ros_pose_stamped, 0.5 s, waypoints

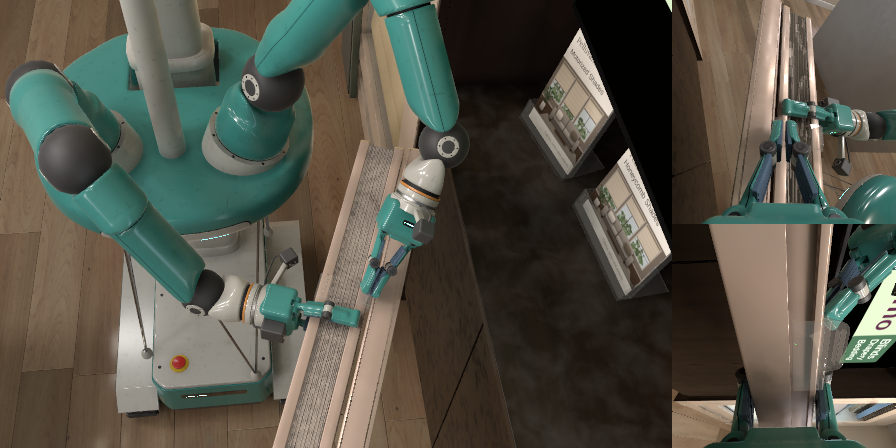R 498 285 956, 33 95 -1, 0 1 100, 43. L 461 323 1010, 58 -48 -66, -31 -88 37, 3. Camera 1011 189 2004, -55 8 -83, 10 99 2
right_pose: {position: {x: 0.4985, y: 0.2855, z: 0.9559}, orientation: {x: 0.116, y: 0.701, z: 0.694, w: 0.117}}
right_gripper: {position: 0.0434}
left_pose: {position: {x: 0.4605, y: 0.3225, z: 1.0101}, orientation: {x: 0.907, y: -0.081, z: 0.342, w: 0.233}}
left_gripper: {position: 0.0028}

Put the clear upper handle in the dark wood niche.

right_pose: {position: {x: 0.4982, y: 0.2839, z: 0.9582}, orientation: {x: 0.117, y: 0.698, z: 0.697, w: 0.116}}
right_gripper: {position: 0.0339}
left_pose: {position: {x: 0.4572, y: 0.3146, z: 1.0107}, orientation: {x: 0.911, y: -0.147, z: 0.377, w: 0.077}}
left_gripper: {position: 0.0000}
